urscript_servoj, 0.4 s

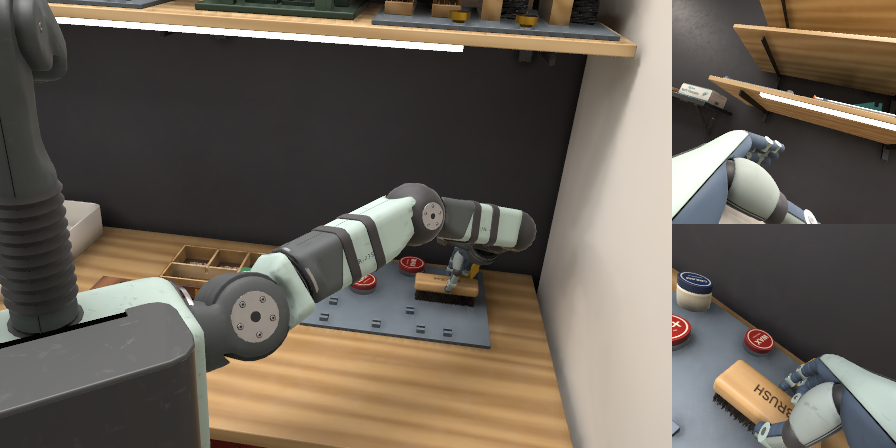R joints 151 70 -79 45 -61 -21 10, 278 -752 854, 21 25 -95, 76 -65 0, 27, tips 12 12 104, 12 67 105, 5 36 62, -8 34 55. L joints 142 62 41 111 -17 -3 -4, 541 138 1187, 17 -97 -14, -91 -10 -41, 81, tips 13 10 103, 18 -89 104, 3 -89 105, -11 -90 102. Torso joints 628. Base. Camera -529 33 1496, 76 -48 -43, -52 -86 4
servoj([2.6400, 1.2249, -1.3816, 0.7782, -1.0721, -0.3731, 0.1755]) # right
rq_move(170) # right
set_thumb([0.012, 0.012, 0.104]) # right
set_index([0.012, 0.067, 0.105]) # right
set_middle([0.005, 0.036, 0.062]) # right
set_ring([-0.008, 0.034, 0.055]) # right
servoj([2.4857, 1.0880, 0.7204, 1.9350, -0.3009, -0.0553, -0.0665]) # left
rq_move(0) # left
set_thumb([0.013, 0.010, 0.103]) # left
set_index([0.018, -0.089, 0.104]) # left
set_middle([0.003, -0.089, 0.105]) # left
set_ring([-0.011, -0.090, 0.102]) # left
set_torso([0.628])
set_base([0.000, 0.000, 0.0000])

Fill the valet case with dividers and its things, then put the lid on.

servoj([2.6405, 1.2239, -1.3822, 0.7783, -1.0718, -0.3736, 0.1761]) # right
rq_move(226) # right
set_thumb([0.013, 0.026, 0.103]) # right
set_index([0.014, 0.052, 0.104]) # right
set_middle([0.005, 0.036, 0.059]) # right
set_ring([-0.008, 0.034, 0.053]) # right
set_base([0.000, 0.000, 0.0002])
